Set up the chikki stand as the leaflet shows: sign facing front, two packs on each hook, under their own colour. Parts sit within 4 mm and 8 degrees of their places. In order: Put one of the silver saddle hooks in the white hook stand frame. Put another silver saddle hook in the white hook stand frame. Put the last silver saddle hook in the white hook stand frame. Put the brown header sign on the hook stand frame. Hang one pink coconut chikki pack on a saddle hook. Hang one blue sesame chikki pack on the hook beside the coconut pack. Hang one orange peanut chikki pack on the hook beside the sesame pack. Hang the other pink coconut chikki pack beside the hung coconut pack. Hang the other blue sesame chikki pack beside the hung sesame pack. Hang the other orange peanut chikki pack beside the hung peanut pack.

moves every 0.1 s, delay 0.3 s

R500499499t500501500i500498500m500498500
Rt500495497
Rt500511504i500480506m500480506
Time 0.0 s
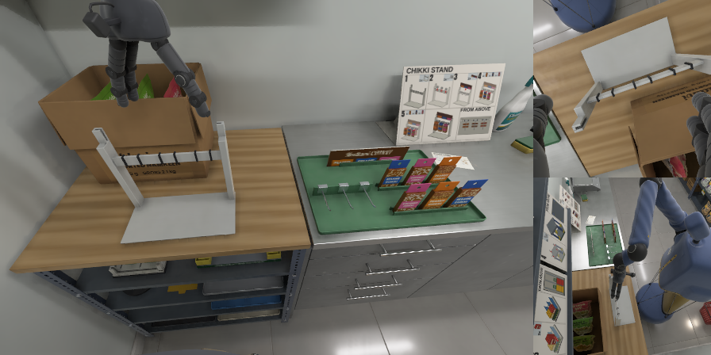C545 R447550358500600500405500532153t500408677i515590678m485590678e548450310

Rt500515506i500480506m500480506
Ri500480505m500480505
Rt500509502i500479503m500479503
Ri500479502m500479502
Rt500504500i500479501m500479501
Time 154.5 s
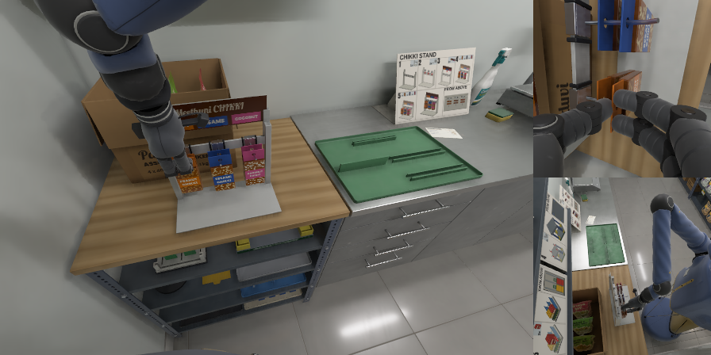C545 R448587354490592537522538410000t500480677i515500671m485499671e555463322

Rt500501500i500506503m500506503
hold
Rt500502500i500506503m500506503
Rt500502499i500504502m500505502
R499499499499500499500t500500499i500502502m500502502
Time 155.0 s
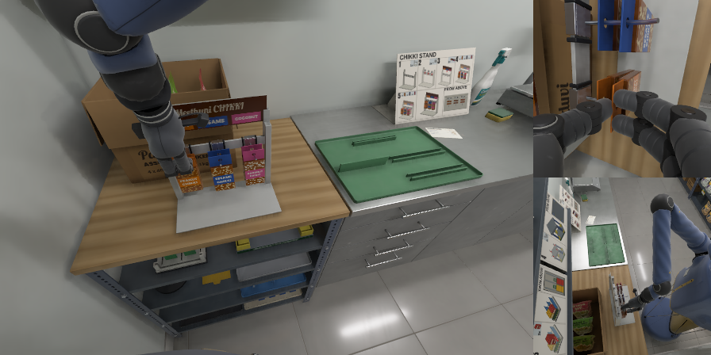C545 R448587354490592537522538410000t500479677i515502673m485502672e555463322

Rt500499500i500500501
R499500499500500500500i500500501m500500501
Ri500502501m500502501e501499499
Ri500503502m500503502
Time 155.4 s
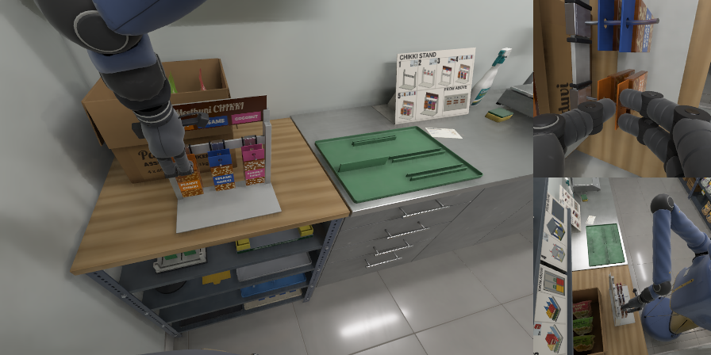C545 R448587354491593536523537410004t500481676i515507676m485507675e554463322

hold
Ri500502501
Rm500501501
R499498499
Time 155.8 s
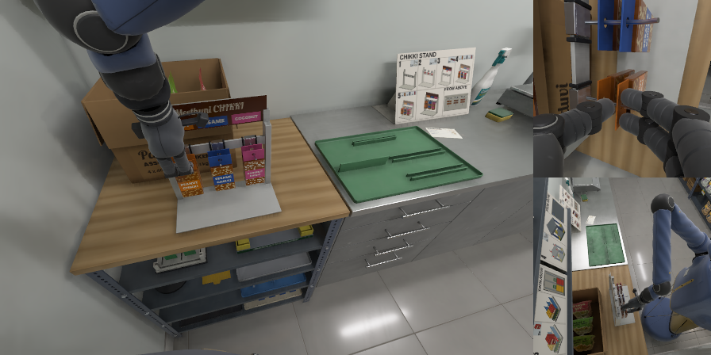C545 R447587354490593536522537410007t500480677i515509677m485509677e554463322

R499492499
R500485498
R503477497
R509471496
R522469492
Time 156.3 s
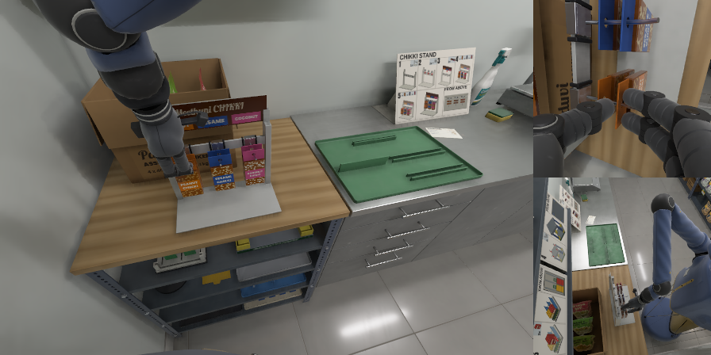C545 R447585354490593536522537410008t500480677i515510678m485510678e555461321

R535470486499500500500e541484483
R545476483e549486482
R550483481499500499500e553492483
R551490480498500499500e553497483
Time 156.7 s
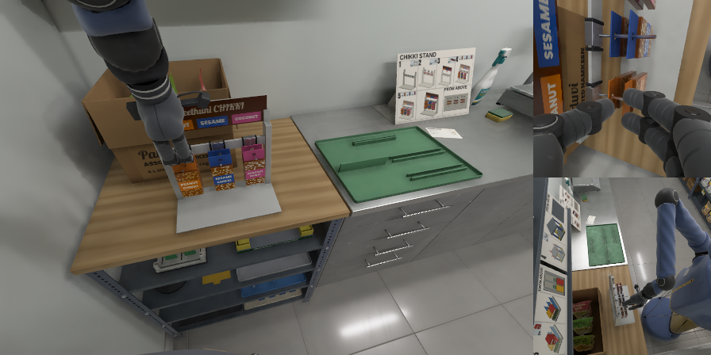C545 R452575352490593536523538410008t500480677i515510678m485510678e562457317

R551493481498500499500e554499482
R551495481e553500481
R551496480498500499500e553502479
R551496480e553504477
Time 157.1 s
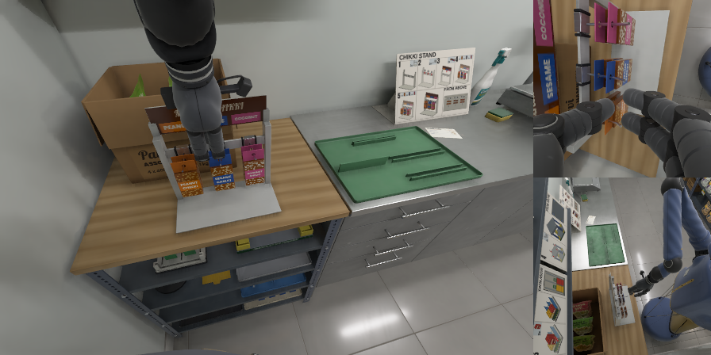C545 R475567343490593535523537410008t500480677i515510678m485510678e589452306

R551496480498500498500e554506474
R548496482e550507473
R543497483e546508474
R532498487e535507479
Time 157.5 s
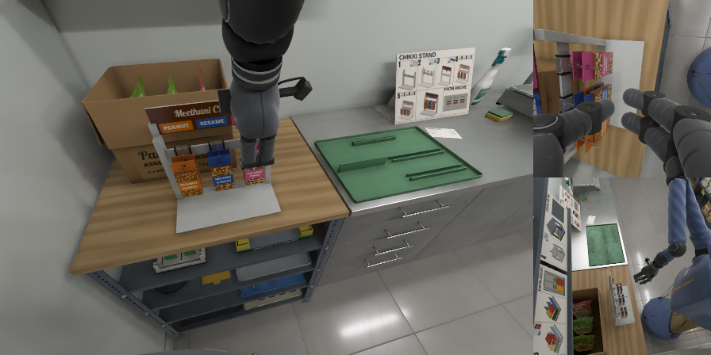C545 R497566335490593534523535409008t500480677i515510678m485510678e611454296

R521498491499500499500e524506485
R509499496
hold
hold
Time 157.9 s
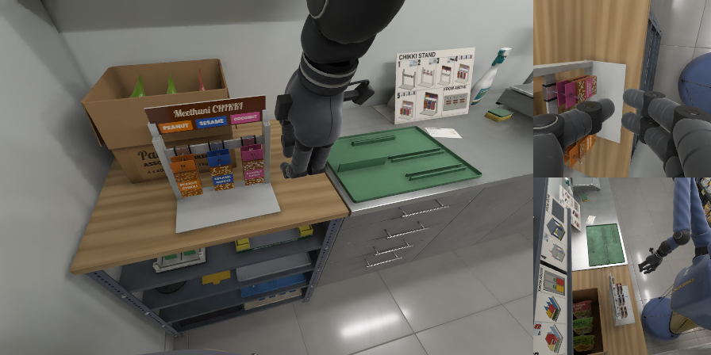C545 R514565329491594533523535409008t500480677i515510678m485510678e626456287

hold
Rt500496500i500503500m500503500
Rt500492502
Rt500492502i500504501m500503500
